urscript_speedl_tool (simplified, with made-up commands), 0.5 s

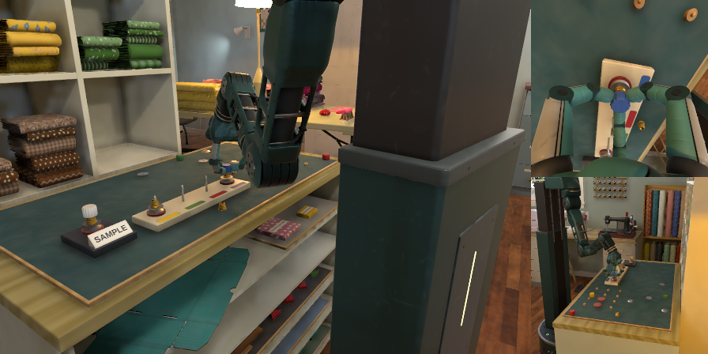R -110 305 957, 0 100 0, 59 0 -81, 20, tips 0 -18 136, 16 9 136, -16 9 136. Base. Camera 1145, 0 32 95, 100 1 0

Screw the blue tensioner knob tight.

speedl(in_tool([0.000, 0.001, 0.000, 0.00, 0.00, 0.00]), a=5)
rq_move(209)
set_thumb([0.000, -0.031, 0.016])
set_index([0.039, 0.022, 0.025])
set_middle([-0.038, 0.022, 0.026])
set_base([0.000, 0.000, 0.000])
